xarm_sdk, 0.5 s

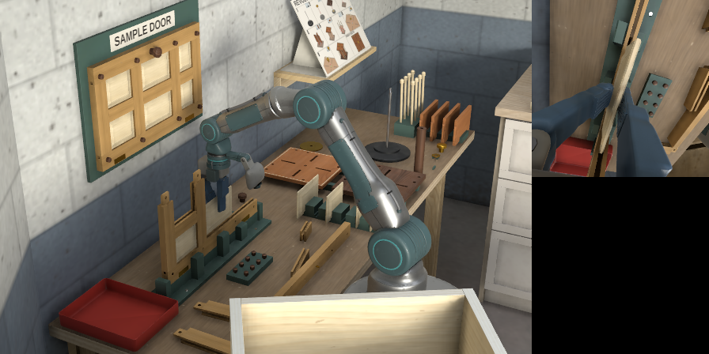R 619 -111 162, -1 0 -100, -100 3 1, 13. Base. Camera -508 1792 1310, 41 -80 -43, -89 -45 0
arm.set_servo_cartesian([619.1, -110.6, 162.4, 179.6, 0.1, -91.5])
arm.set_gripper_position(122)
base.move(0.0, 0.0, 0.0)

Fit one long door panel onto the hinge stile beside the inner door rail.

arm.set_servo_cartesian([618.5, -106.4, 149.5, 179.5, 0.2, -91.5])
arm.set_gripper_position(3)
base.move(0.0, 0.1, 0.0)
